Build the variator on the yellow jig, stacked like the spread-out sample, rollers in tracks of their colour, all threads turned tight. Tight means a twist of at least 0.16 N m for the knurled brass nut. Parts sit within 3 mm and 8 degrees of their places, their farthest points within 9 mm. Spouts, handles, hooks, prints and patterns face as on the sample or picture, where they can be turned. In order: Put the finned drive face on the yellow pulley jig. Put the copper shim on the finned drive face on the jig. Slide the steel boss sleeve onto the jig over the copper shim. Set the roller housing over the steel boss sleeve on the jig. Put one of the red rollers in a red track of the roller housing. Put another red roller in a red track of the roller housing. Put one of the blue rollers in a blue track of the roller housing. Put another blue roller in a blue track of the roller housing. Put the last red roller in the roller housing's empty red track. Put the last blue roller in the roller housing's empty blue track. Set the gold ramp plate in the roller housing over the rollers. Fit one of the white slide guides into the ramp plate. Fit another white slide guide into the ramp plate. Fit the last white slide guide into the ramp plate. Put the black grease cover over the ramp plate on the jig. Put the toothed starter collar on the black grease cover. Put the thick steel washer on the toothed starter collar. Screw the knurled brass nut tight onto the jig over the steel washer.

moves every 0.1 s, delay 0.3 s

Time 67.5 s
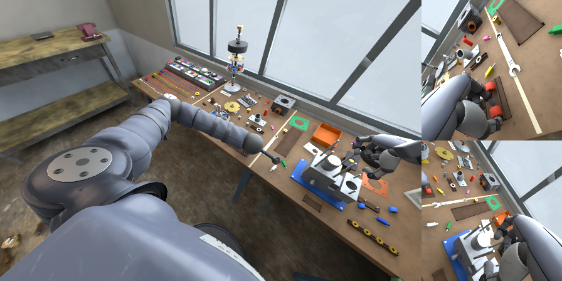C552 R607589302500600500518500598025t516519606i516575608m506543574r490540566l478539559e632550203 L544643349482598511445500416009t515470624i515437625m506457575r490460566l478461560e464577348 E535552

Lt501497499i501505498m500500499r500500499l500500499
Lt501492497i501509496m500500497r500500497l501499498
Lt501487495i502512495l501499497
Lt501487496m500500497r500500497
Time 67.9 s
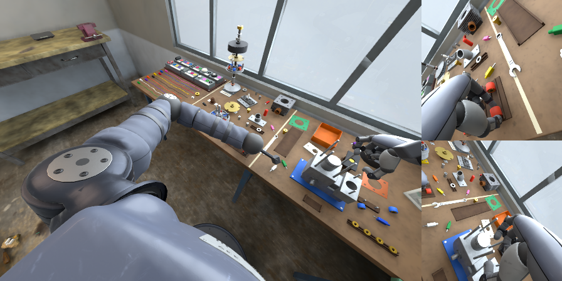C552 R607589302500600500518500598025t516519606i516575608m506543574r490540566l478539559e632550204 L544643349482598511445500416005t515469625i515440626m506457575r490460566l478461560e464577348 E535552

L500497500m500500497r500500497l501500498
L500491500500501500500m500500497r500500497l500500498
L498483504500506500500m500500497r500500497l500500498
L493475511500512500500
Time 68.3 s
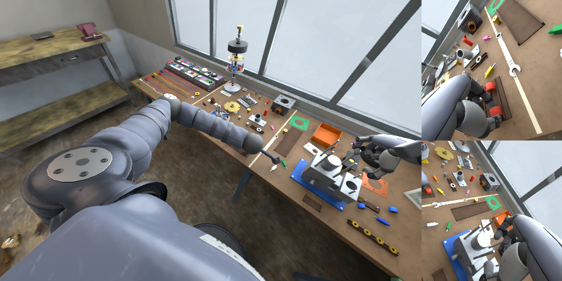C552 R607589302500600500518500598025t516519606i516575608m506543574r490540566l478539559e632550203 L544643349482598511445500416004t515468624i516441625m506456572r490460563l479460557e464577348 E535552

L487471523500517500500m500500497r500499497l500499498e467474507
L482471533500520500500e458471505
L479472539500521499500m500500497r500499498l500499498e454472501
L478473541499522499500e454475497
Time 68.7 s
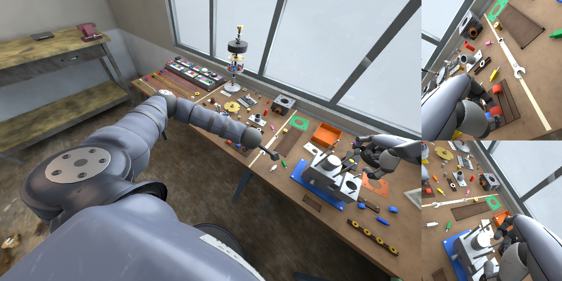C552 R607589302500600500518500598025t516519606i516575608m506543574r490540566l478539559e632550204 L542635352484598513436499424004t515468624i516441625m506456568r490460560l479460554e455569351 E535552

L478474542499522500500m500500497r500499499l500499498e461476495
L478474542500522500500
L479474541500523500500
L479474540500523500500t502488497m500499499r499499499
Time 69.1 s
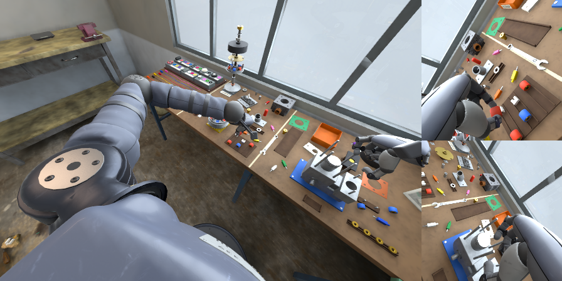C552 R607589302500600500518500598025t516519606i516575608m506543574r490540566l478539559e632550203 L534623369489598517415499448004t515468624i516441625m507456565r490459557l478459552e437558350 E535552

L479474540500523500500
L479474539500524500500
L480477539500525500500
L480485539500527500500
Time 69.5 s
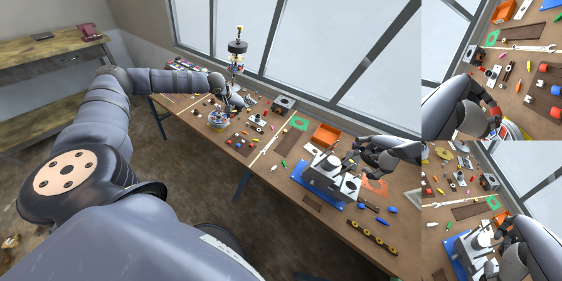C552 R607589302500600500518500598025t516519606i516575608m506543574r490540566l478539559e632550203 L524612387495598520402499478005t515468624i516441625m507455563r490458556l478458551e428553348 E535552

L482500534500525500500
L489525522501515500500
L495543511501505500500
L497547504e506517500
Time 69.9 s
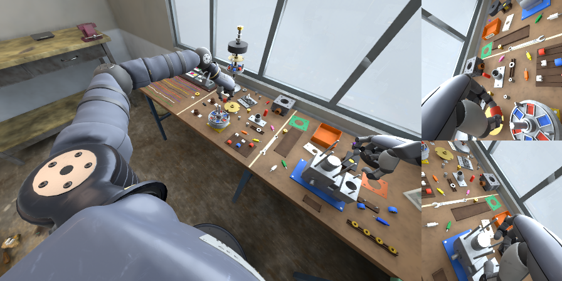C552 R607589302500600500518500598025t516519606i516575608m506543574r490540566l478539559e632550203 L516604404503598520401500515005t515468624i516441625m507455562r490458556l478458551e434554349 E535552

L499540501
L500527500
L500515499
L500506500
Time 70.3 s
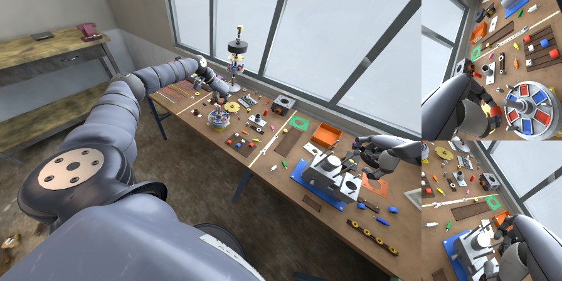C552 R607589302500600500518500598025t516519606i516575608m506543574r490540566l478539559e632550203 L513620409504598520403500523005t515468624i516441625m507455562r490458556l478458551e438562350 E535552

hold
hold
L500503500
L500506500
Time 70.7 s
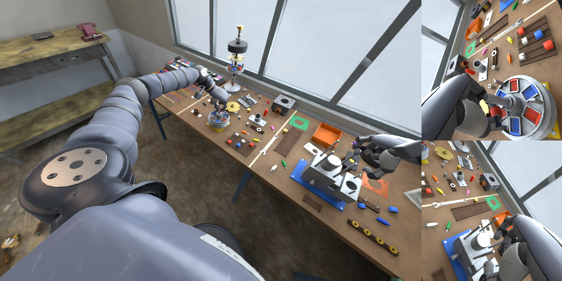C552 R607588302500600500518500598025t516519606i516575608m506543574r490540566l478539559e632550203 L514626409504598520403500523005t515468624i516441625m507455562r490458556l478458551e438564350 E535552

L500508500
L500507500
hold
L500501500
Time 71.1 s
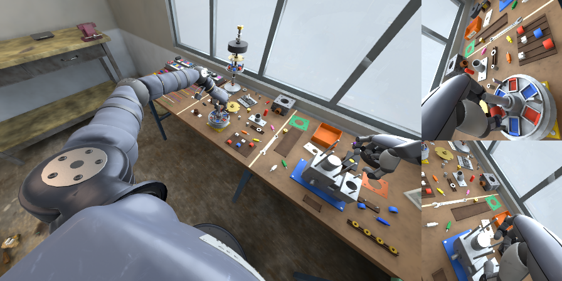C552 R607589302500600500518500598025t516519606i516575608m506543574r490540566l478539559e632550203 L514628409504598520403500523005t515468624i516441625m507455562r490458556l478458551e439565349 E535552

hold
hold
Lt501490497i501508498
Lt500497499i500503499
Lt500501500i500499500
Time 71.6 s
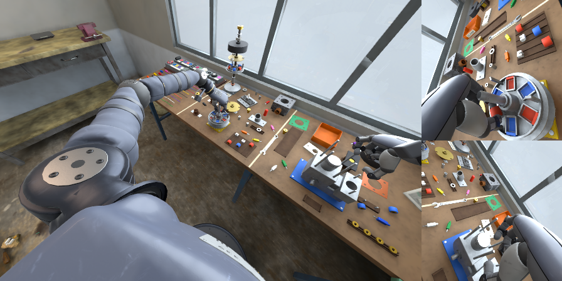C552 R607589302500600500518500598025t516519606i516575608m506543574r490540566l478539559e632550203 L514630409504598520403500523005t515468624i516441625m507455562r490458556l478458551e439565349 E535552

Lt500502500i500498500
Lt500502500
Lt500502500
hold
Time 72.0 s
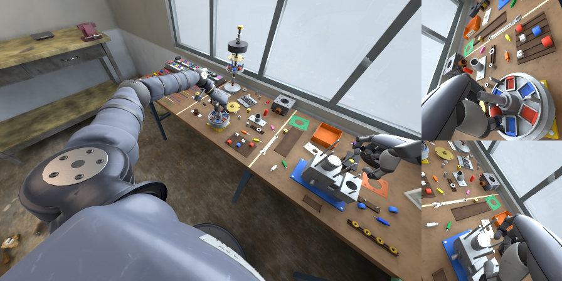C552 R607589302500600500518500598025t516519606i516575608m506543574r490540566l478539559e632550203 L514630409504598520403500523007t515469624i516439625m507455562r490458556l478458551e439565349 E535552

hold
L500499500
L500495500
L500490500
L500487500
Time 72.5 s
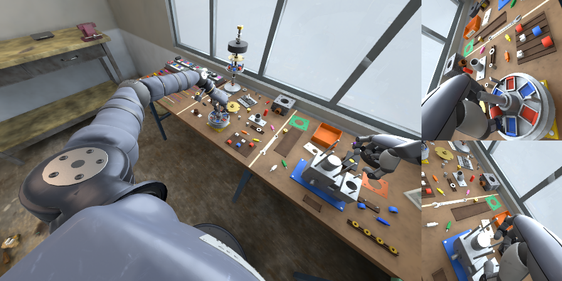C552 R607589302500600500518500598025t516519606i516575608m506543574r490540566l478539559e632550203 L514630409504598520403500523009t515471624i516438625m507455562r490458556l478458551e439565349 E535552

L500488500
L500492500
hold
Li500499500m500500501
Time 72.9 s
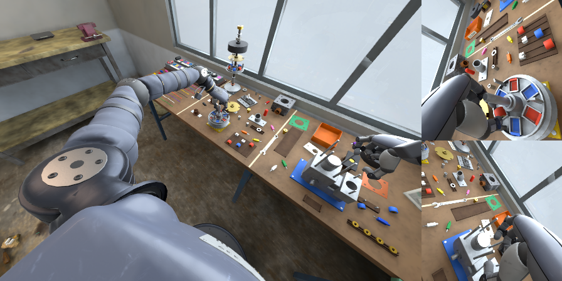C552 R607589302500600500518500598025t516519606i516575608m506543574r490540566l478539559e632550203 L514625409504598520403500523009t515471624i516438625m507455562r490458556l478458551e438563350 E535552

Li500498500m500500502r500502503l500501501
hold
Lm500500502r500500502l500501501
Lm500500502r500500501l501500501
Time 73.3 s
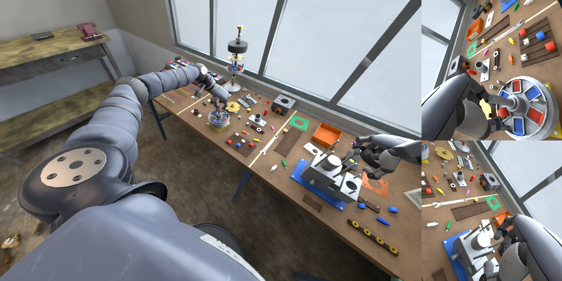C552 R607589302500600500518500598025t516519606i516575608m506543574r490540566l478539559e632550203 L514624409504598520403500523010t515471624i516437625m507455563r490458557l478458551e438563350 E535552

L500501500m500500502r500500501l501500502
Lr500500501
Lm500501501
hold
hold
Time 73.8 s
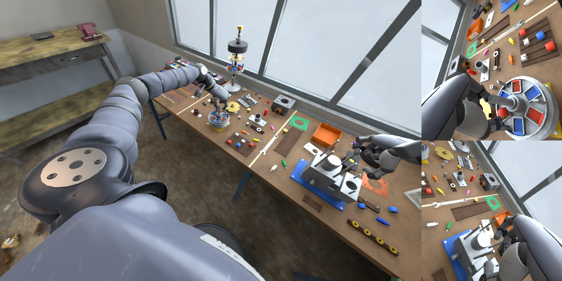C552 R607589302500600500518500598025t516519606i516575608m506543574r490540566l478539559e632550203 L514624409504598520403500523011t515471624i516436625m507455566r490459560l478459553e438563350 E535552

L500493500t500503500i500497500m500500502r500500502l500501502
L500484500t500504500m499499504r500500503l500501504
L500470500t500503500r500499503e496485501
L501459498t500501500i499499500m500500502r500500502l501501503e495480501
L502453494500498500500i499499500m500500502r500501503l501500502e492480500
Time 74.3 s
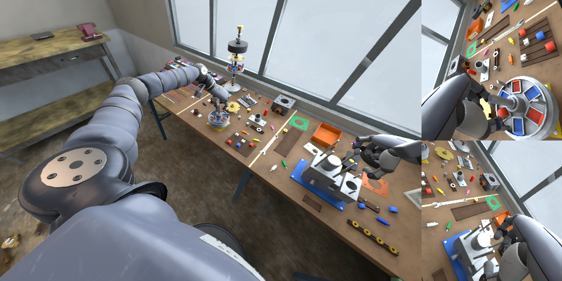C552 R607589302500600500518500598025t516519606i516575608m506543574r490540566l478539559e632550203 L514622409504598520403500523013t515473624i516435625m507456568r490459561l478460555e438562350 E535552

L503459487500494500500m500500502r500500502e486481498
L505482478500484501500m500500502r500500502l500500501
L508506470500474501500m500500502
L510519465500471500500
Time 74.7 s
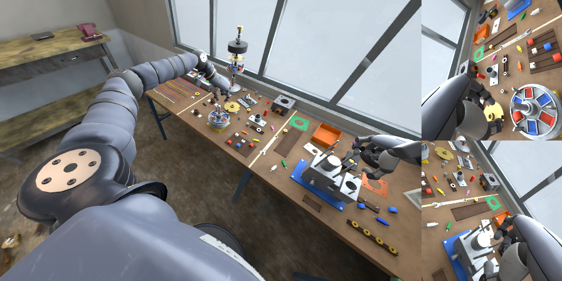C552 R607589302500600500518500598025t516519606i516575608m506543574r490540566l478539559e632550203 L514606407504598521402500521016t515475624i515432625m506456571r490460565l479461559e433554349 E535552

L510523464499473499500
L510526464499474499500m500501501
L511529462500473499500e501520499
L512530459500472500500e510528502
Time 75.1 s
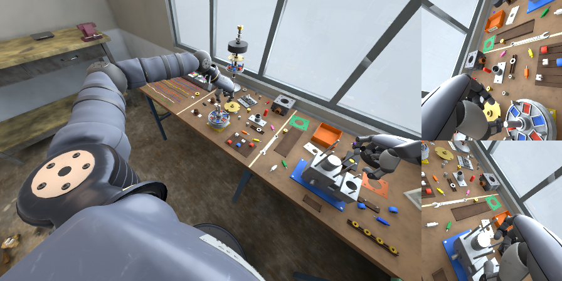C552 R607588302500600500518500598025t516519606i516575608m506543574r490540566l478539559e632550203 L518608394495598521401498485016t515475624i515432625m506456573r490459566l479461560e425551347 E535552

L512531458500471500500
L512531460501471499500
L510533468501473499500
L507533478500477500500
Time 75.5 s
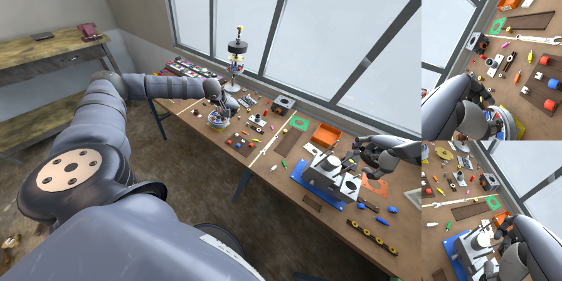C552 R607589302500600500518500598025t516519606i516575608m506543574r490540566l478539559e632550203 L521619379489598517412498453015t515475624i515432625m506457574r490459566l479461560e427558347 E535552

L503527489500486500500
L501519497500494500500
L499510500
hold
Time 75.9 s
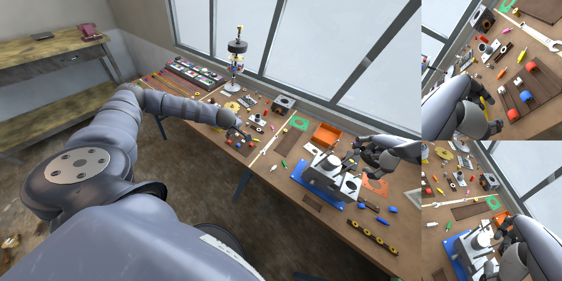C552 R607589302500600500518500598025t516519606i516575608m506543574r490540566l478539559e632550204 L525634364483598512438500421015t515475624i515432625m506457574r490459566l479461560e439570348 E535552

L500499500
hold
hold
hold
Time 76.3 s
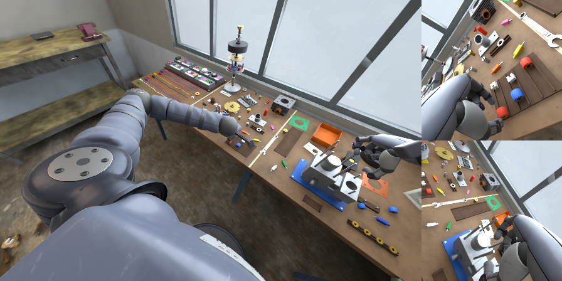C552 R607589302500600500518500598025t516519606i516575608m506543574r490540566l478539559e632550203 L525638364483598512441500419015t515475624i515432625m506457574r490459566l479461560e440572348 E535552

L500505500
L501511500501501500500
L500513499
L500510499
L500505500
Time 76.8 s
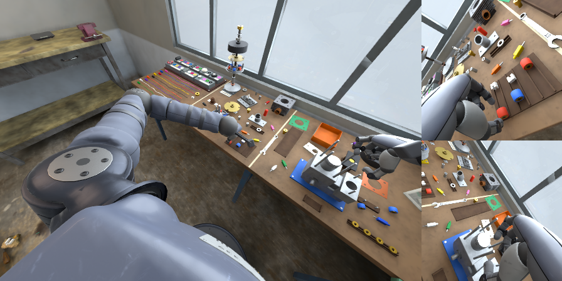C552 R607589302500600500518500598025t516519606i516575608m506543574r490540566l478539559e632550204 L525639364483598512440500420015t515475624i515432625m506457574r490459566l479461560e440573348 E535552

hold
hold
L500500500t500497500i500504500
Lt500496500i500505500
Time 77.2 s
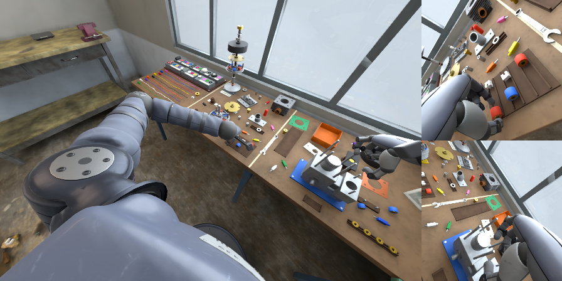C552 R607589302500600500518500598025t516519606i516575608m506543574r490540566l478539559e632550203 L526643364483598513440500420015t515475624i515432625m506457574r490459566l479461560e441574348 E535552

Lt500496500i500505500
Lt500496500i501506500
Lt500497500i501506500
Lt500497500i501506500
Lt500499500i500503499
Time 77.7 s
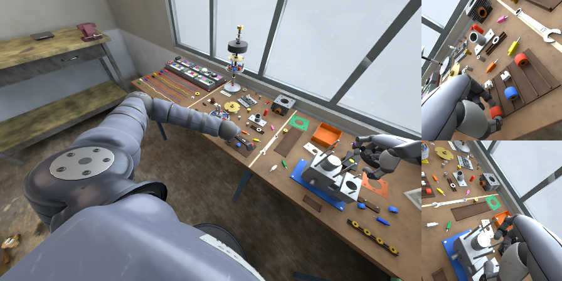C552 R607589302500600500518500598025t516519606i516575608m506543574r490540566l478539559e632550203 L526643364483598513440500420009t515471624i515437626m506457574r490459566l479461560e441574348 E535552

Lt501494498i501506497m500500499r500500499l500500499
Lt501489497i502510496m500500497r500500497l501500497
Lt501487496i502511496
L500499500m500500497r500500497l501499497
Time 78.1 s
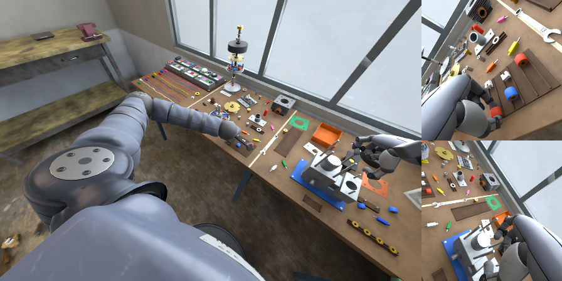C552 R607589302500600500518500598025t516519606i516575608m506543574r490540566l478539559e632550203 L526643364483598513440500420006t515470625i516441626m506457574r490459566l478461560e441574348 E535552

L500494500i501512496m500500497r500500497e500494502
L500487500m500500497r500500497l500500498
L500475500m500500497r500500497l500500498
L499465501500499500500
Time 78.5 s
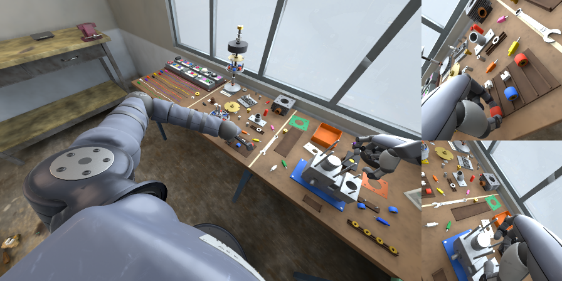C552 R607589302500600500518500598025t516519606i516575608m506543574r490540566l478539559e632550203 L526643364483598513440500420004t515468624i516441625m506457570r490459563l479460556e441573348 E535552

L496458507500496500500m500500497r500499497l500499498
L491457514500491500500
L485464525500481500500m500500497r500499498l500499498e498482503
L480473535499472500500
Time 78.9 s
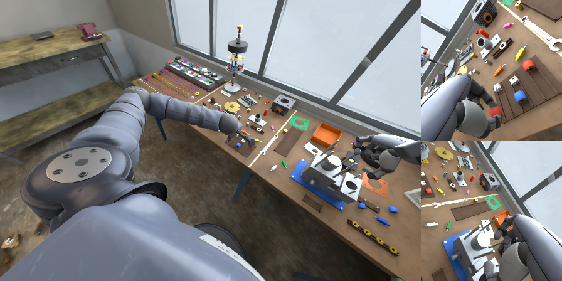C552 R607588302500600500518500598025t516519606i516575608m506543574r490540566l478539559e632550203 L525631365483598513441500419004t515468624i516441625m507456567r490460559l479460554e439567349 E535552

L477479540499469500500
L476481541500469501500m500499499r499499499l500499499
L475483542501468501500
L476487540501469501500
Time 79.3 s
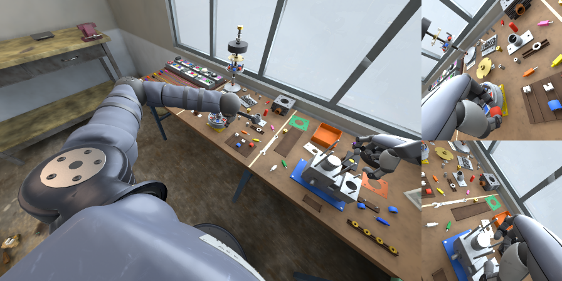C552 R607589302500600500518500598025t516519606i516575608m506543574r490540566l478539559e632550204 L518616376481598506469500405004t515468624i516441625m507456564r490458557l478459552e439562350 E535552

L480502534500474501500e511499502
L485518527500480500500e510504501
L491530515501489500500e508510500
L496535506
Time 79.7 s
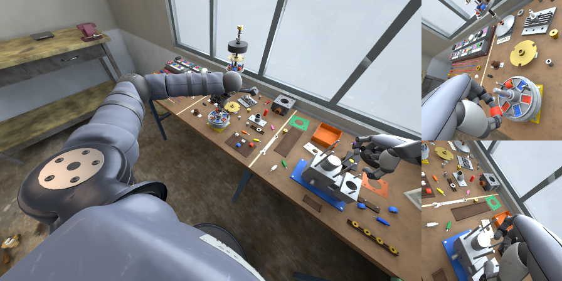C552 R607589302500600500518500598025t516519606i516575608m506543574r490540566l478539559e632550203 L509610392479598498510500400005t515468624i516441625m507455563r490458556l478458551e442561351 E535552

L499529501
L500518500
L500508499
L500502499
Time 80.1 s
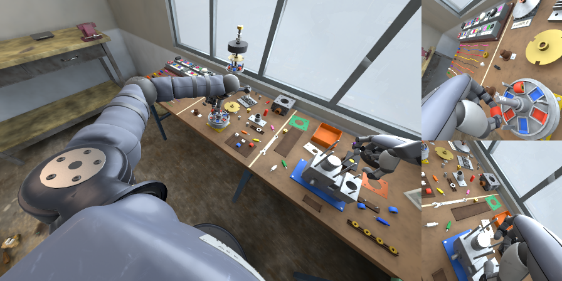C552 R607589302500600500518500598025t516519606i516575608m506543574r490540566l478539559e632550203 L504623399480598494528500404005t515468624i516441625m507455563r489458556l478458551e445565350 E535552

hold
hold
hold
L500503501500499500500
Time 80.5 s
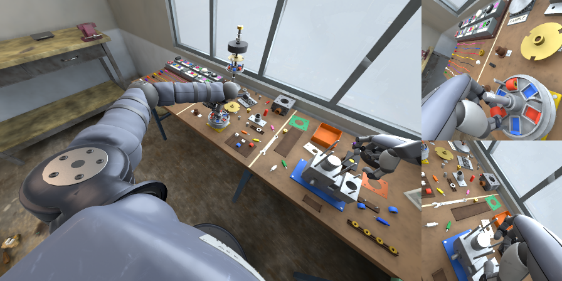C552 R607589302500600500518500598025t516519606i516575608m506543574r490540566l478539559e632550203 L504626399480598495528500404005t515468624i516441625m507455563r489458556l478458551e445566350 E535552

L500506501500498500500
L501507501
L501507501500499500500
hold
hold
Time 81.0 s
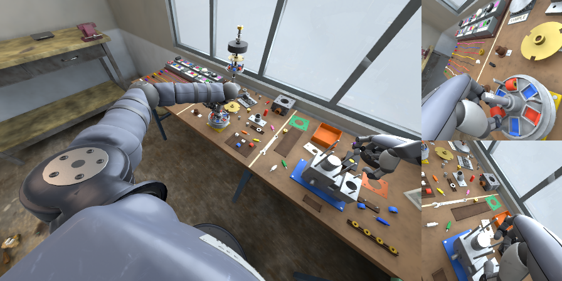C552 R607589302500600500518500598025t516519606i516575608m506543574r490540566l478539559e632550203 L504628399480598494530500404005t515468624i516441625m507455563r489458556l478458551e446567350 E535552

hold
Lt501494498i501506498
Lt499500500i500501500
Lt500501500i500498500
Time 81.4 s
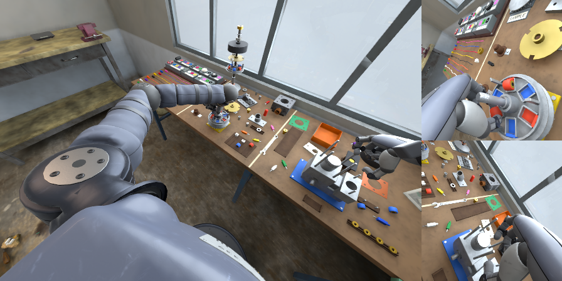C552 R607589302500600500518500598025t516519606i516575608m506543574r490540566l478539559e632550203 L505630400480598494530500405005t515468624i516441625m507455563r489458556l478458551e447568350 E535552

Lt500502500i500497500
hold
hold
L499497500i499498500m500500502r500500502l501502502
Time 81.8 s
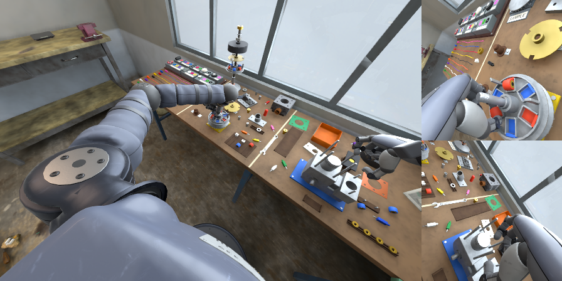C552 R607589302500600500518500598025t516519606i516575608m506543574r490540566l478539559e632550203 L505630400480598494530500405008t515470624i516440625m507455563r489458556l478458551e447568350 E535552

L499492500i499497500m500501507r500502506l500501503
L500488500m500500505l501502506
L501487499i500499500m500500503r500500503l500501504
L500490500m500500502r500500502
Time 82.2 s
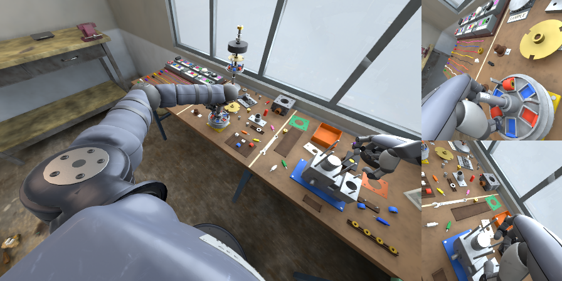C552 R607589302500600500518500598025t516519606i516575608m506543574r490540566l478539559e632550203 L504629400480598494530500405009t515471624i516438625m507455564r490458557l478458551e447568350 E535552

Lr500500502l500500502
L500499500m499500502
Lm499500502r500500502l501500502
Lm500500502r500500502
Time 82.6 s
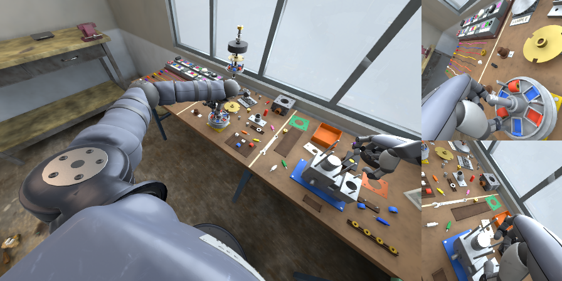C552 R607589302500600500518500598025t516519606i516575608m506543574r490540566l478539559e632550204 L504624400480598494530500405010t515471624i515435625m507456570r490459563l478460557e446566351 E535552

L500496500t500503500i500497500m500500502
L500490500m500500502l500501501
L500479500m500500502
L501466498e497484502
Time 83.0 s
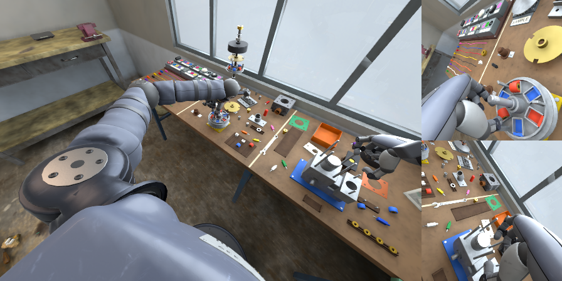C552 R607589302500600500518500598025t516519606i516575608m506543574r490540566l478539559e632550203 L504624399480598494530500405011t515471624i515435625m506457572r490459565l479460559e446566351 E535552

L507464490500506500500e496482502
L517473477500516500500
L527487466500524500500
L531501460499527500500
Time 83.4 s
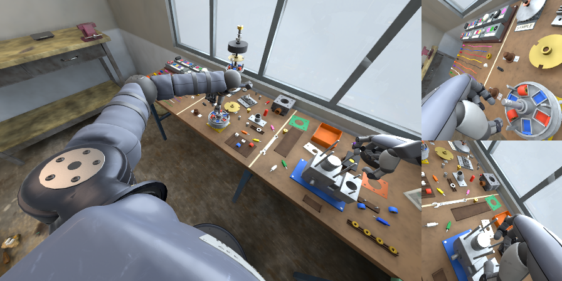C552 R607589302500600500518500598025t516519606i516575608m506543574r490540566l478539559e632550203 L506612398480598495527501404015t515474624i515432625m506457574r490459566l478461560e445560351 E535552

L533510458499528500500
L533512457500529500500e505505500
L533512457500530500500e505502501
L533514458499530500500
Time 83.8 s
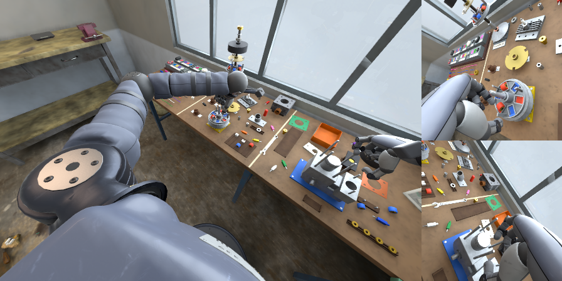C552 R607589302500600500518500598025t516519606i516575608m506543574r490540566l478539559e632550203 L518610382479598503489500401015t515474624i515432625m506457574r490459566l478461560e444561351 E535552

L529521462499527500500
L523532470499521499500
L515541480499513499500
L507545491e507519496
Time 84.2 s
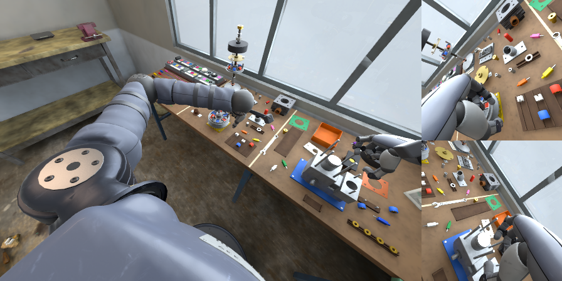C552 R607588302500600500518500598025t516519606i516575608m506543574r490540566l478539559e632550204 L532616365481598511448500415015t515474624i515432625m506457574r490459566l478461560e448563352 E535552

L502538497
L500526499
L500514499
L500505500
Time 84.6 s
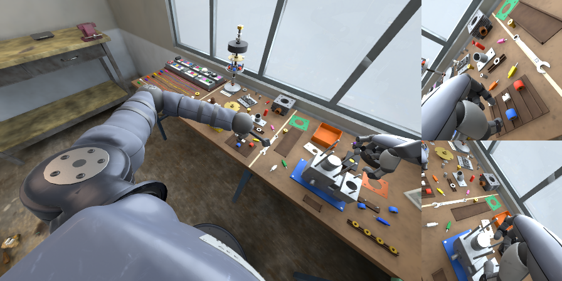C552 R607589302500600500518500598025t516519606i516575608m506543574r490540566l478539559e632550203 L537634359483598512438499421015t515474624i515432625m506457574r490459566l478461560e451571350 E535552

hold
hold
hold
L500505500501501500500
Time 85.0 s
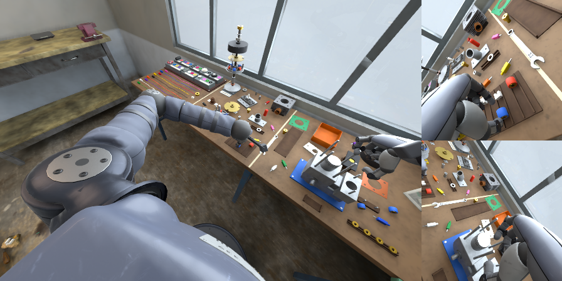C552 R607589302500600500518500598025t516519606i516575608m506543574r490540566l478539559e632550203 L537638359484598512439500421015t515474624i515432625m506457574r490459566l478461560e451573349 E535552

L499510499
L499512499
L500510500
L500506500
L500502500
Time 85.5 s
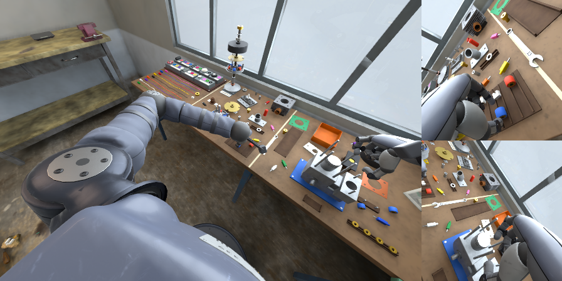C552 R607589302500600500518500598025t516519606i516575608m506543574r490540566l478539559e632550203 L537640359484598513438500422015t515474624i515432625m506457574r490459566l478461560e451574349 E535552

hold
hold
Lt500497500i500504500
Lt500496500i500505500
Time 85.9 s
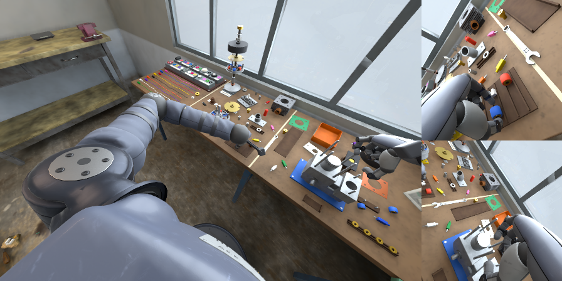C552 R607589302500600500518500598025t516519606i516575608m506543574r490540566l478539559e632550203 L537643359484598513438500422015t515474624i515432625m506457574r490459566l478461560e451576349 E535552

Li500505500
Lt500497500i500505500
Lt500497500i500505500
Li500505500
Lt500501500i500502499
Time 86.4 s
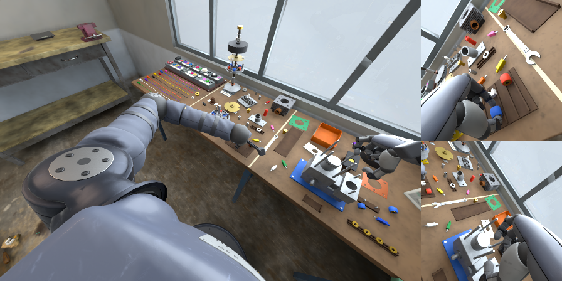C552 R607589302500600500518500598025t516519606i516575608m506543574r490540566l478539559e632550203 L537643359484598513438500422008t515470624i515438626m506457574r490459566l478461560e451576349 E535552

Lt500496499i501506498m500500499l501499499
Lt501490497i502510496m500500497r500500497l501500497
Lt502487496i502511496l501500497
Lm500500497r500500497l501500497
